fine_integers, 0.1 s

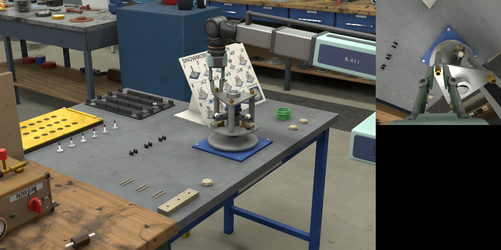R 756 -1 216, 0 0 -100, -74 -67 0, 20. Base. Camera -333 1516 795, 59 -72 -36, -78 -62 -2
75560,-97,21640,-28697,12779,19,2026,0,0,0

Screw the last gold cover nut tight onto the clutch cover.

75569,-85,21615,-28697,12781,20,30,1,22,0
